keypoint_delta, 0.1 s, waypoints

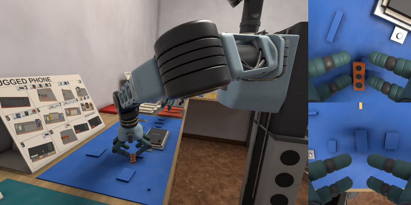R 79 240 941, -25 97 6, 24 0 97, 17, tips 19 -17 109, 19 17 109, -19 17 110, -19 -18 109. L -57 314 566, 9 95 28, 98 -13 12, 20, tips 19 18 109, 19 -18 109, -19 -19 109, -19 18 109. Base. Camera 326, 1 21 98, 100 -6 0

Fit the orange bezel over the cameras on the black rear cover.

R500500501500500500500501500t500500500i500500500m500500501r500500500 L499513499497499501508499501t500495500i500505500m500505500r500495500 B500500500
